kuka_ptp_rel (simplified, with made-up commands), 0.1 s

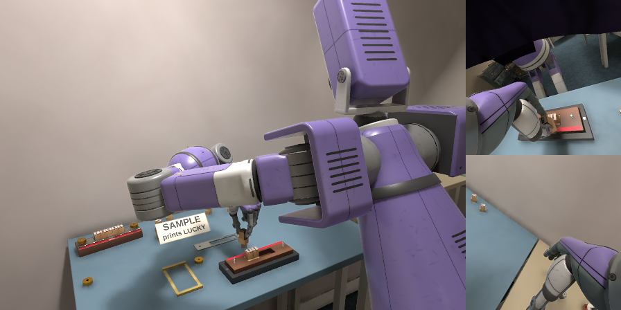R joints 25 81 11 126 -114 71 -144, 450 -351 185, 0 0 -100, 100 0 0, 96, tips 15 -12 123, 21 106 124, 4 106 125, -13 107 122. L joints 99 51 -78 111 114 -95 -95, 351 156 104, 0 0 -100, 91 41 0, 6, tips 15 -31 124, 17 -58 125, 7 -45 63, -10 -42 56. Torso joints 406. Base. Camera -358 575 561, 85 -46 -27, -48 -88 -1

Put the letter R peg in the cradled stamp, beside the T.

R: PTP_REL {A1 0.06, A2 0.07, A3 -0.08, A4 0.04, A5 0.00, A6 -0.02, A7 0.08}
L: PTP_REL {A1 0.00, A2 -3.36, A3 -0.73, A4 0.50, A5 -0.76, A6 -2.11, A7 -1.94}
L: GRIP(0.0)
